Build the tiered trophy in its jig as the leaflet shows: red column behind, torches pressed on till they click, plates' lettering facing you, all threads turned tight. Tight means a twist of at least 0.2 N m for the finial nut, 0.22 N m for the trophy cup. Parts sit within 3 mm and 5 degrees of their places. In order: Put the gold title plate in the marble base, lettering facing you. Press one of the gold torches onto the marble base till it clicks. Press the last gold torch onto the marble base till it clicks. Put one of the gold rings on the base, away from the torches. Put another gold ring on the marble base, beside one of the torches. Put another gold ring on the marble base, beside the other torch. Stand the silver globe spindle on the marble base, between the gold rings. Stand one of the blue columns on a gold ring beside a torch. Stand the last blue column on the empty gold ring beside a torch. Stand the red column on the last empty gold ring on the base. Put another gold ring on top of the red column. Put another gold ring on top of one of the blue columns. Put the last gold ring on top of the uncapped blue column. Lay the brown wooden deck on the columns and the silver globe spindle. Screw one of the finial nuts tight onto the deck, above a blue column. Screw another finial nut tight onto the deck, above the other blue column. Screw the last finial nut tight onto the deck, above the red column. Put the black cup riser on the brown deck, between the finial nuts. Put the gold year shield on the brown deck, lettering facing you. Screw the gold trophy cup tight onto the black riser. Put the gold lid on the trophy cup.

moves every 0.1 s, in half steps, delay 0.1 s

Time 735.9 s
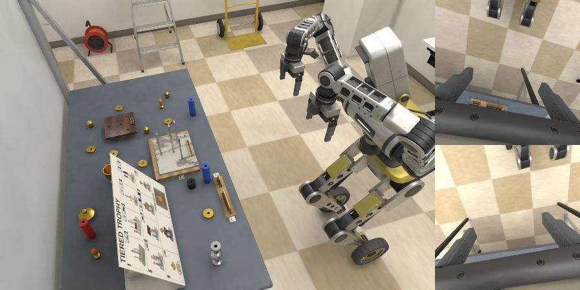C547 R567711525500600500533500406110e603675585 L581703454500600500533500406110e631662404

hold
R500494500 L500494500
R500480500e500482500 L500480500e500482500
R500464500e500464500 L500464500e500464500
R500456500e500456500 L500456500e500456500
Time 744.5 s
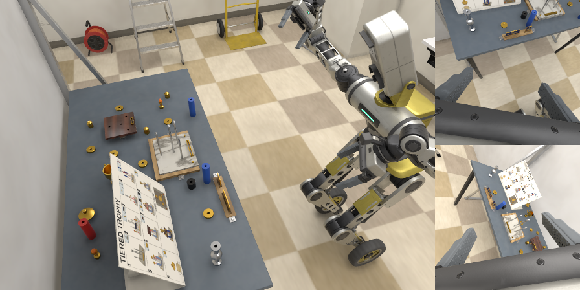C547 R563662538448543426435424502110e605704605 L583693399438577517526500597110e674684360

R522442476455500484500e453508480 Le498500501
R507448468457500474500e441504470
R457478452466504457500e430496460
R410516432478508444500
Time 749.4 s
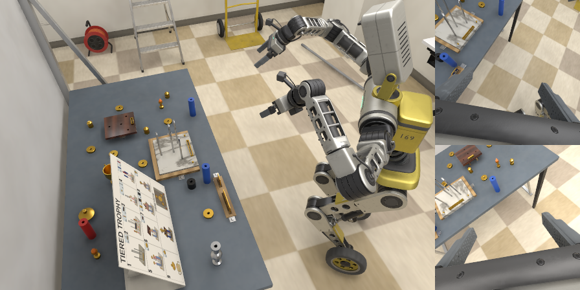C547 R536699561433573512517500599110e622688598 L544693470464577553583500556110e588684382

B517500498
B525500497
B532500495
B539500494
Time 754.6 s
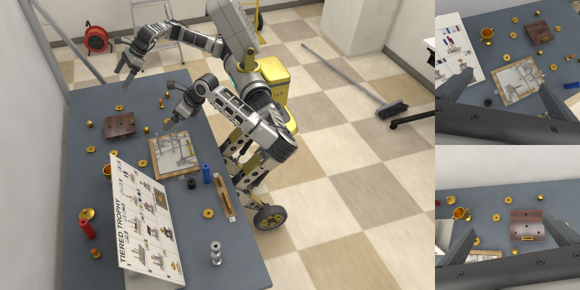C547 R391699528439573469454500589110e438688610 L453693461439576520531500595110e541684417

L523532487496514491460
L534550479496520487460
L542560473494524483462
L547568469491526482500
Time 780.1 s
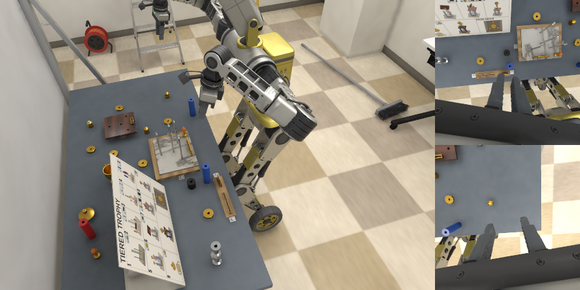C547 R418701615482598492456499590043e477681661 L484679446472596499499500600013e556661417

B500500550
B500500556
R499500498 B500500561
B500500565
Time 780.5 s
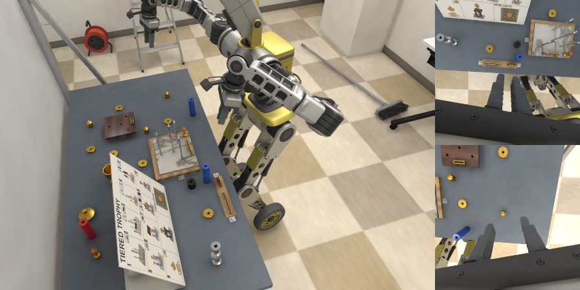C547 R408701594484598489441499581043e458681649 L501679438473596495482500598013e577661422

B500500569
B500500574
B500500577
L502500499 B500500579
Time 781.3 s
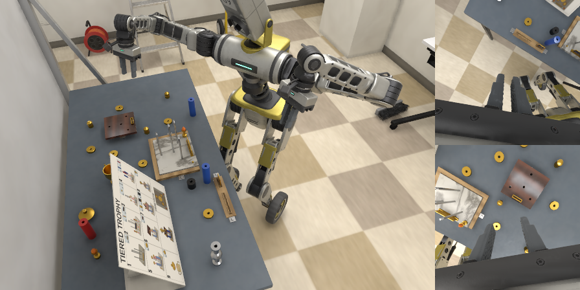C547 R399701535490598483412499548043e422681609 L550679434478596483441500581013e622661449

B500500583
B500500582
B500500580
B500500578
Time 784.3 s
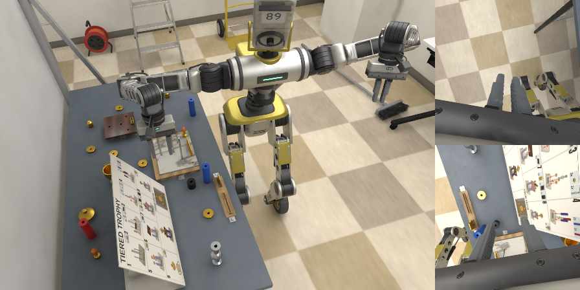C547 R449701422505598481404499472043e414681487 L627679457496596472401500516013e668661522

B565500500
B566500499
B566500499
B564500499
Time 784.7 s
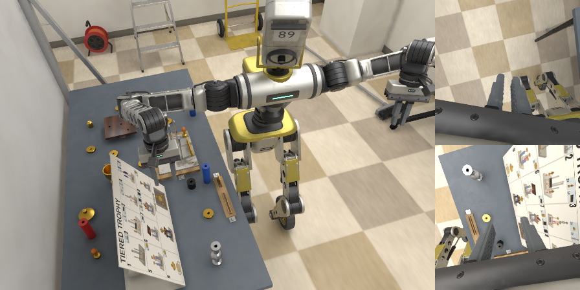C547 R456701390505598481404499472043e422681453 L634679425496596473401500516013e675661487

B560500500
B554500500
B547500499
B539500499
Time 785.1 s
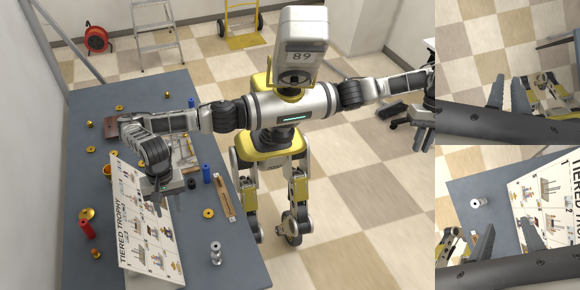C547 R461701365505598481404499473043e427681429 L639679399496596473401500517013e680661463

B530500500
B520500500
B509500500
hold
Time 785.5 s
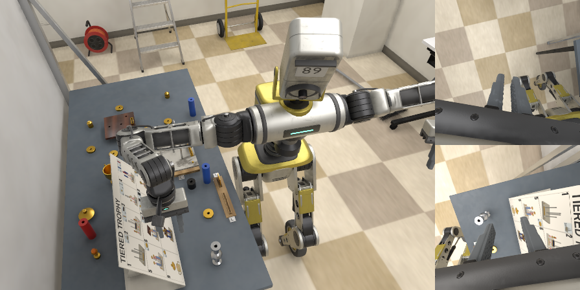C547 R463701354505598482404499473043e428681420 L641679388496596473401500517013e682661454

hold
hold
hold
hold
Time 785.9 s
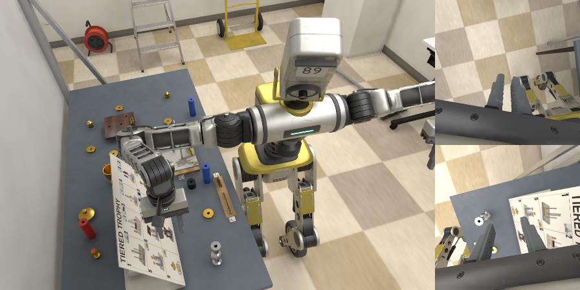C547 R463701354505598481404499473043e428681420 L641679388496596473401500517013e682661454

hold
R478500506
R454500511503500501500
R428500517505500502500
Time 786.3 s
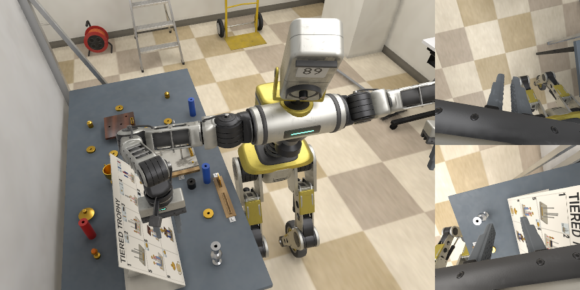C547 R458701355504598482404499473043e428681423 L641679388496596473401500517013e682661453

R412500520507500501500
R405500524507500501500
R402502523508500503500
R400502524506500504500e497492526
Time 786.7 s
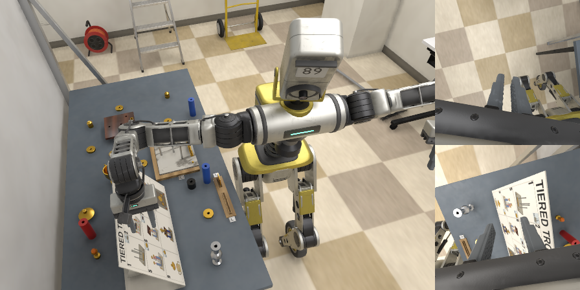C547 R441701360504599487404500472043e428682428 L641679388496596473401500517013e682661453

R400500524506500504500e500480527 Le501500502
R400500524506500504500e501472521
R400502524507500501500e502470514
R402508523507500501500e503464512
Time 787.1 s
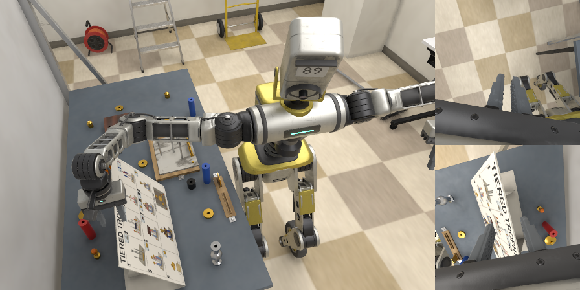C547 R419701365503600492404500472043e428679433 L641679388496596473401500517013e682660454

R404518522506500504500e504460503
R414538519506500504500e504472498
R424558517
R434574514504500503500
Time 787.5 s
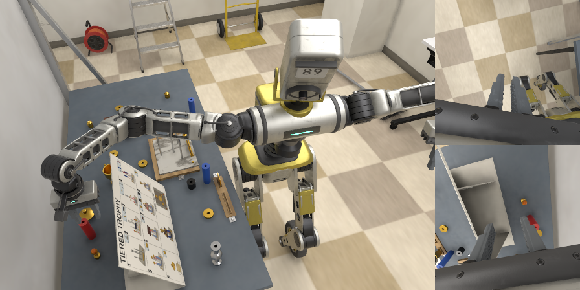C547 R399708370502600497404501472043e428672434 L642679388496596473401500517013e682661453

R444584513504500503500
R453588509504500503500
R460586508
R473576504
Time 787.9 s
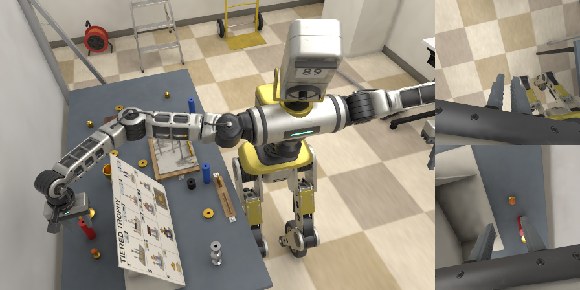C547 R387726372501600499404501472043e428673432 L641679388496596473401500517013e682661453

R486560502501500502500
R496540502
R500522500
R500510500
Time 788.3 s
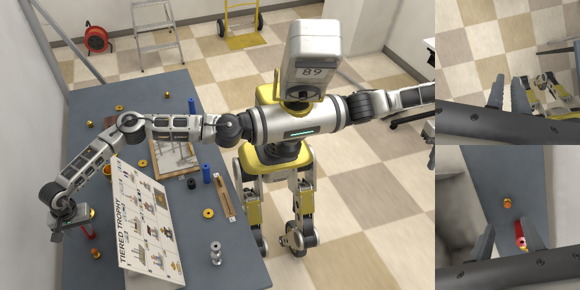C547 R384738373500600500404500472043e428675430 L641679388496596473401500517013e682661453

hold
R500500500
hold
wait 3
Re502488499
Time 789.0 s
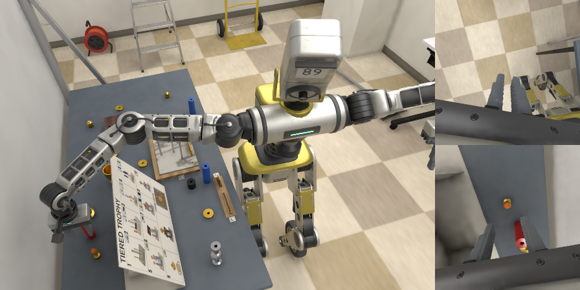C547 R384738373500600500404500472043e428675430 L641679388496596473401500517013e682661453

Re502480495
Re503476492
Re505474491
Re505476491
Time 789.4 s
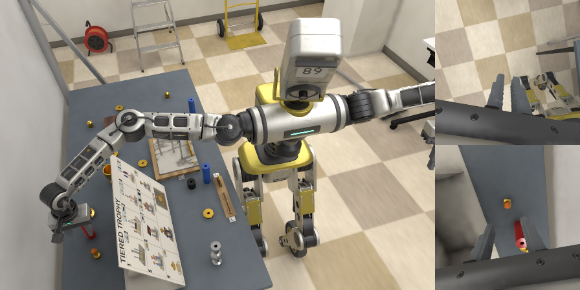C547 R384738373500600500404500472043e428671429 L641679388496596473401500517013e682661453

Re504478489
Re506476488
Re507474488
Re506478486
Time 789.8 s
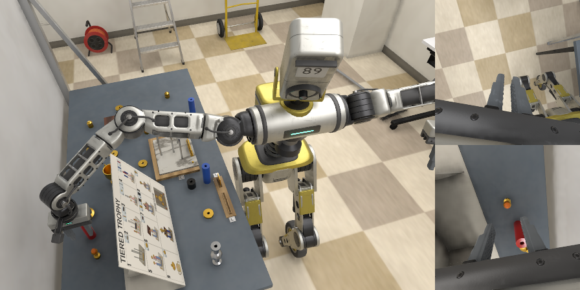C547 R384738373500600500404500472043e430664426 L641679388496596473401500517013e682661453

Re506480484
Re509476482
Re510474480
Re510478480
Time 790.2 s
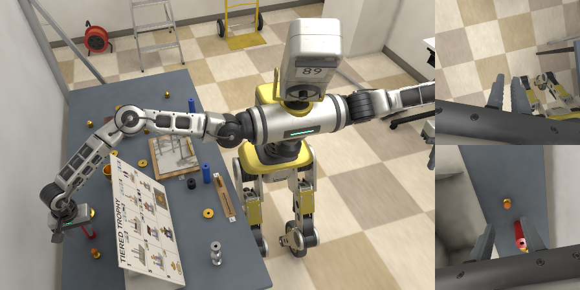C547 R384738373500600500404500472043e431661423 L641679388496596473401500517013e682661453

Re510480480
Re511480477
Re512480474
Re512484474
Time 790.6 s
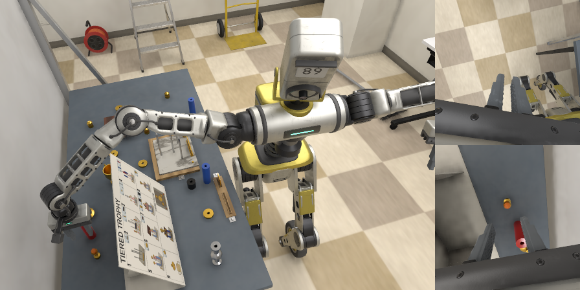C547 R384738373500600500404500472043e434655417 L641679388496596473401500517013e682660453

hold
hold
hold
R500522500
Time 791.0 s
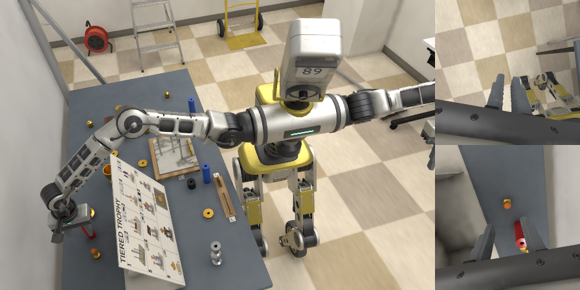C547 R384738373500600500404500472043e435654415 L641679388496596473401500517013e682661453

R501546502
R501560502
R500562500
R500558500
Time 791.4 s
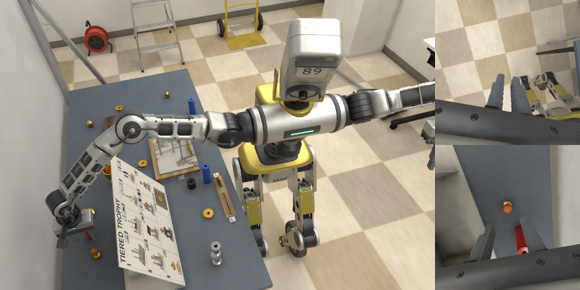C547 R384750373500600500404500472043e433661414 L641679388496596473401500517013e682661453

R500554500
R500540500500500500500
R500526500
R500510500
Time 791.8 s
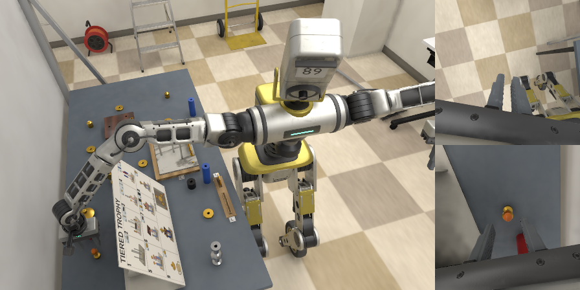C547 R384759373500600500404500472043e431667413 L641679388496596473401500517013e682661453

hold
hold
R500518500
R499536498
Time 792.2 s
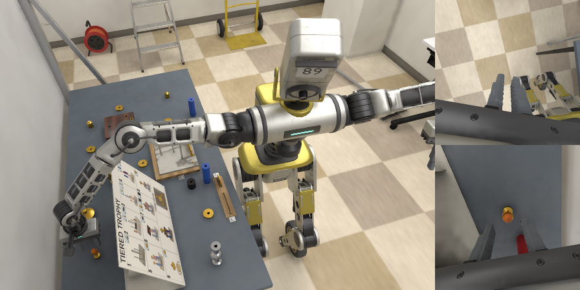C547 R384760373500600500404500472043e431668413 L642679388496596473401500517013e682661453

R502546499
R500542500
R500532500
R499520498
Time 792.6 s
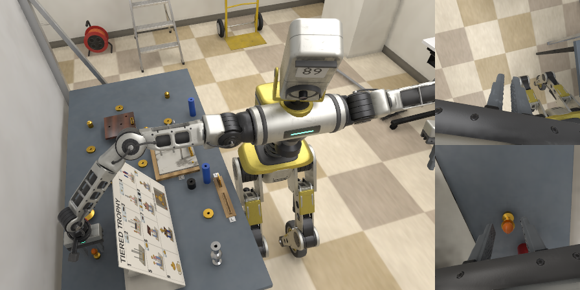C547 R384769373500600500404500472043e430676413 L641679388496596473401500517013e682661453

R500510500
hold
hold
R500500500500500500460
R500500500500500500460
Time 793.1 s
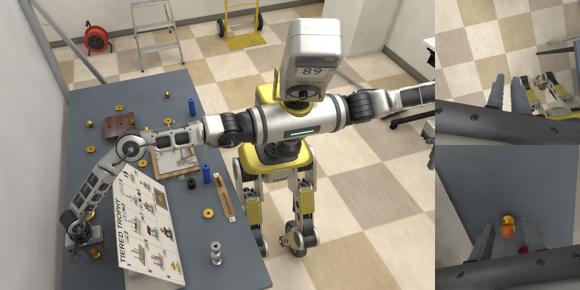C547 R384771373500600500404500472043e430677413 L641679388496596473401500517013e682661453

R500500500500500500468
hold
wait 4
R500478500
R500456500
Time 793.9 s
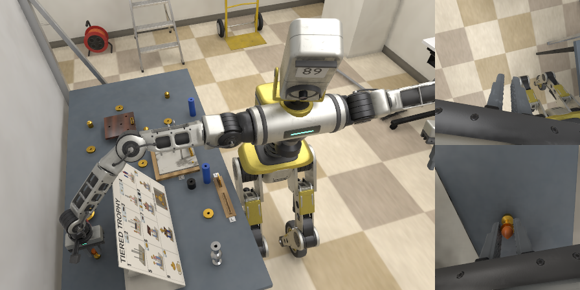C547 R384770373500600500404500472020e430675413 L641679388496596473401500517013e682661453

R500436500
R500426500
R500418500
R501418502e517440503
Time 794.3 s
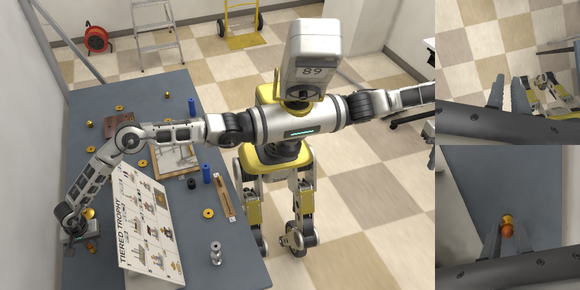C547 R384756373500600500404500472020e432663414 L641679388496596473401500517013e682661453

R500420500
R500422500
R502432499
R500444500
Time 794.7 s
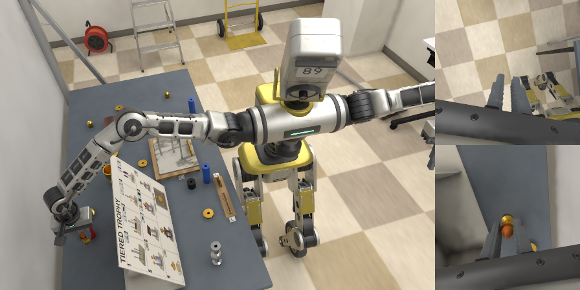C547 R384738373500600500404500472020e436652415 L641679388496596473401500517013e682661453

R500462500
R500476500
R500490500
hold
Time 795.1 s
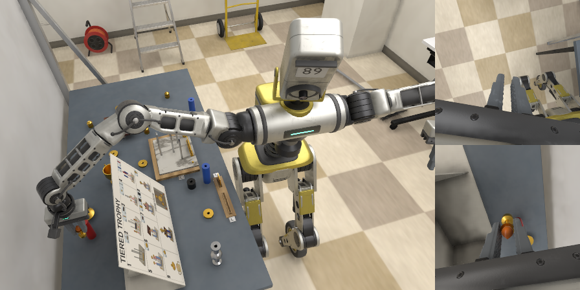C547 R385731373500600500404500472020e437650415 L641679388496596473401500517013e682661453

hold
hold
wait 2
Re492510515
Re484518527
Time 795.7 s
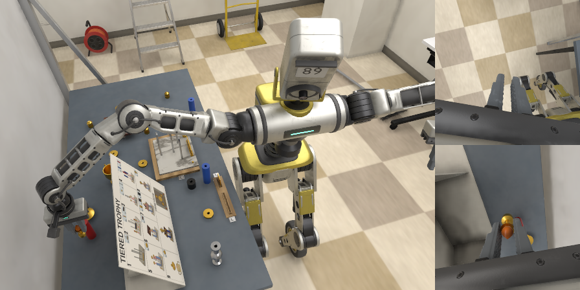C547 R384731373500600500404500472020e436651417 L641679388496596473401500517013e682661453

Re484522527
Re484524523
Re487524524
Re488524521
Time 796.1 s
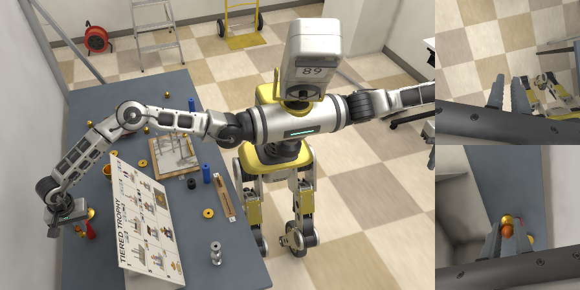C547 R384731373500600500404500472020e434654421 L641679388496596473401500517013e682661453

Re488526521
R500500500e489528519
Re490528516
Re492528515
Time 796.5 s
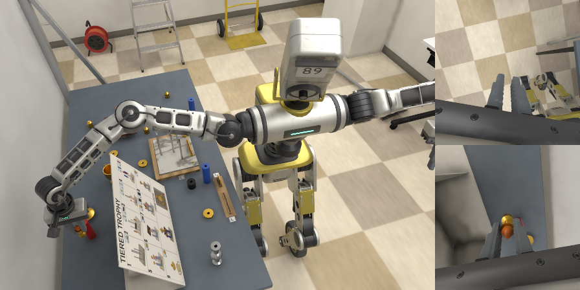C547 R384731373500600500404500472020e431660426 L641679388496596473401500517013e682661453

Re493526512
Re492530511
Re494528510
Re495526507
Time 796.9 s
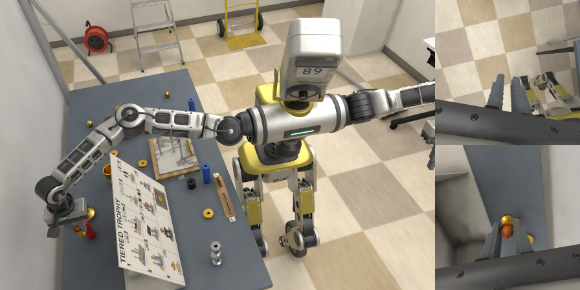C547 R384731373500600500404500472020e429666429 L641679388496596473401500517013e682661453

Re495530507
hold
hold
hold
